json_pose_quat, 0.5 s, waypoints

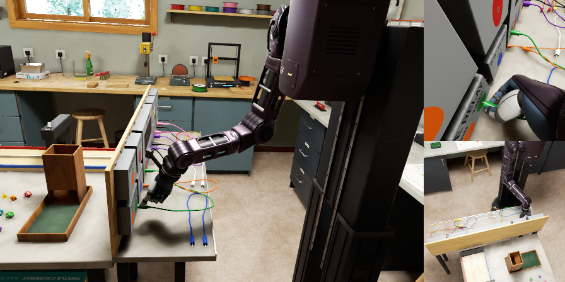R 467 -88 78, 55 46 -70, 3 -85 -53, 1, tips 15 29 104, 13 49 106, 6 37 53, -9 36 47, -18 35 43. Base. Camera 359 706 611, -10 -92 -38, -100 8 6
{"arm": {"position": [0.467, -0.088, 0.078], "rotation": [0.270, -0.920, 0.066, -0.277], "gripper": 0.001, "thumb": [0.015, 0.029, 0.104], "index": [0.013, 0.049, 0.106], "middle": [0.006, 0.037, 0.053], "ring": [-0.009, 0.036, 0.047], "little": [-0.018, 0.035, 0.043]}, "base": [0.000, 0.000, 0.000]}

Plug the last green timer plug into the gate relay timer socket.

{"arm": {"rotation": [0.271, -0.919, 0.066, -0.278], "gripper": 0.013, "thumb": [0.014, 0.021, 0.104], "index": [0.013, 0.058, 0.106], "middle": [0.006, 0.037, 0.056], "ring": [-0.009, 0.035, 0.050], "little": [-0.018, 0.035, 0.045]}}
